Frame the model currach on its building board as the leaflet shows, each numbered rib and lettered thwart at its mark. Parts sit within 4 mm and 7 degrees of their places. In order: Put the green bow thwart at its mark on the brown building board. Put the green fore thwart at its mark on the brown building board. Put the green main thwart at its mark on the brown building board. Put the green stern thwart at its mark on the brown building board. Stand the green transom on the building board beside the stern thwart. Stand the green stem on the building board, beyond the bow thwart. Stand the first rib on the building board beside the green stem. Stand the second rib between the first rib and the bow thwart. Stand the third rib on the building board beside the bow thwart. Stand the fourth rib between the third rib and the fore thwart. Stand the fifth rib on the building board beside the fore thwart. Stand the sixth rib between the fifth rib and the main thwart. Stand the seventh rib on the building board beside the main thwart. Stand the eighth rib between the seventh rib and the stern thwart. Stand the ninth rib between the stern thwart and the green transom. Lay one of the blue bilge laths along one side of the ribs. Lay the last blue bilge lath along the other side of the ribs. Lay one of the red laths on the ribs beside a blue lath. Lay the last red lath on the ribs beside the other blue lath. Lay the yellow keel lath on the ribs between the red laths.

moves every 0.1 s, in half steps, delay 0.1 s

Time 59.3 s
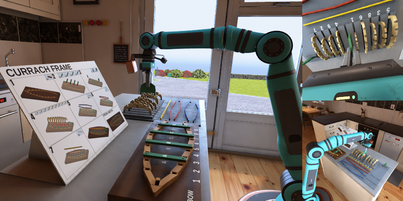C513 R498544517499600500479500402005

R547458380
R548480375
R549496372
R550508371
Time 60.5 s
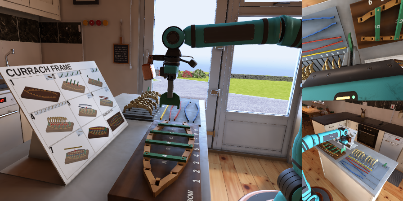C513 R522546452500600501479501402005

R527538432
R517532459
R509520480
R503508493
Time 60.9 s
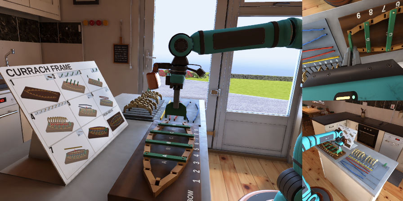C513 R526553441500600501479500402005

hold
R502500499
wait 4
R502498503
hold
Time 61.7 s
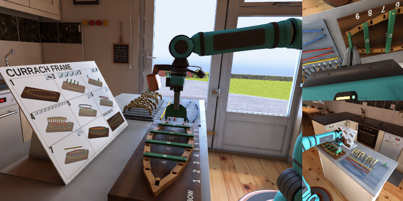C513 R526554441500600500479500402005

hold
hold
hold
R503500501
R503504501
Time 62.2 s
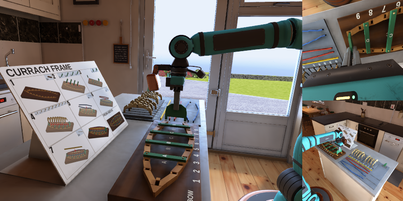C513 R526554441500600500479500402005

R503508501
R502510499
R502512499
R500512500
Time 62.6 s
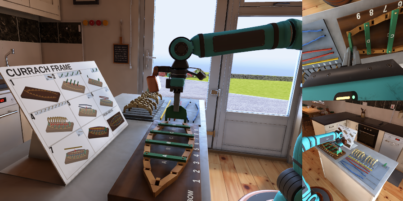C513 R526556441500600500479500402005

R501512502
R503510501
R503506501
hold
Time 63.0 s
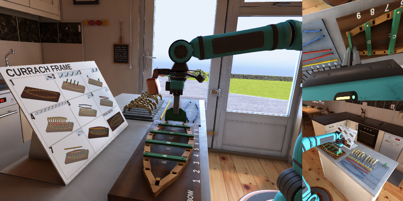C513 R526558441500600500479500402005

hold
hold
R503500501500500500510
R503498501500500500507
hold
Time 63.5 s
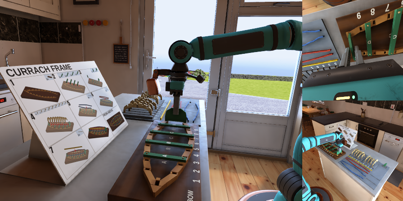C513 R526559441500600500479500402015

hold
hold
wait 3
R502474499
R502448499
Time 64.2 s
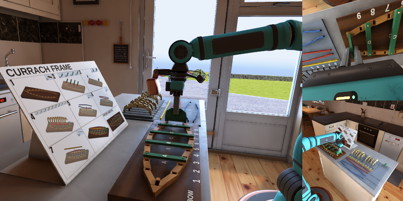C513 R526558441500600500479500402012

R500428504500502500500
R498424513500504500510
R493438539500512500500
R488456568500522500500
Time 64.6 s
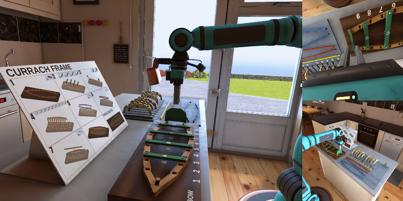C513 R526547443500600500477500403022

R483474599500530500500
R479484616500534500500
R478492626500538500500
R476496627502538499500
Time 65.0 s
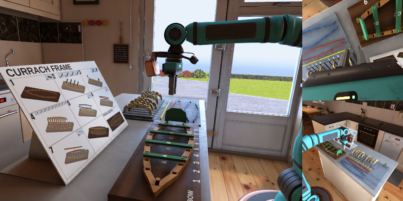C513 R523542459500600499460499408022

R477498628502540499500
R477500628502540499500
R477500628502540499500
R476502629503538501500
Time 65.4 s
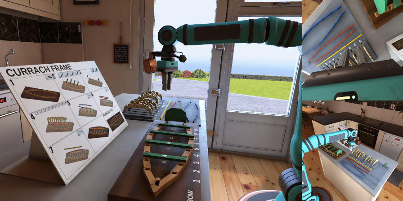C513 R519542482500600499439499421022

R475502628503538501500
R476504627503538501500
R476506627502538499500
R476506627502540499500
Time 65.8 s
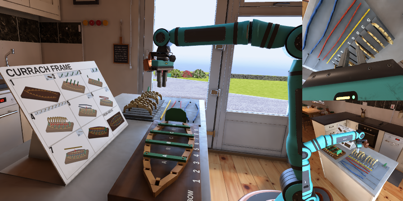C513 R514543505500600499422500437022

R475506628502540499500
R476506627503540501500
R476506627501538502500
R477506624501538502500
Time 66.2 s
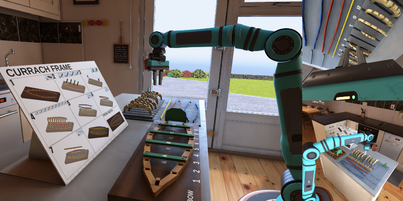C513 R510544527500600500409500458022

R475508625500538500500
R477510624502538499500
R475510625502538499500
R477510624502538499500
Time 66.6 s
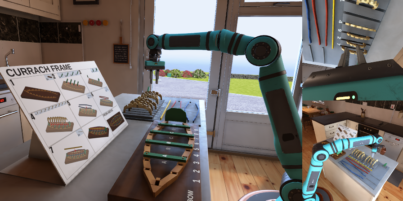C513 R506546550500600499402500480022

R477512624502538499500
R476514622502538499500
R477518617503536501500
R481520607501534502500
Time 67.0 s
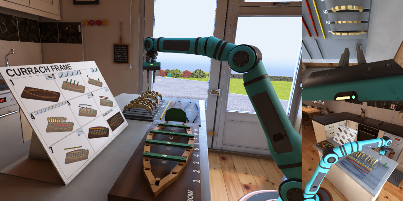C513 R501548572500600500400500503022

R486522588501528502500
R488522566500522500500
R493518539
R497514518502506499500
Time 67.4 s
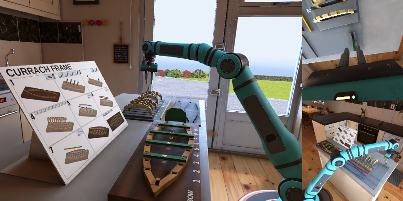C513 R498553587500600499402500520022

hold
hold
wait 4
R501496495
hold
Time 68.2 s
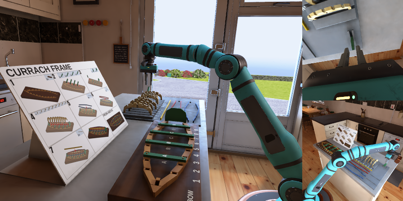C513 R498555589500600500402500521022

hold
hold
hold
R501514497
R501530497
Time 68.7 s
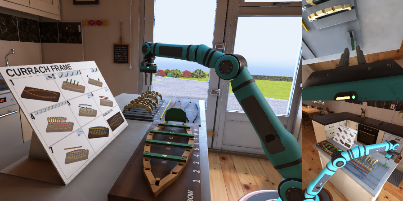C513 R498555589500600500402500521022

R501542497
R502542496
R502532496
R502518496
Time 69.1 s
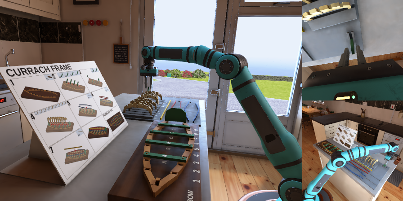C513 R498561588500600500402500521022

R502506499
hold
hold
R501496497500500500478
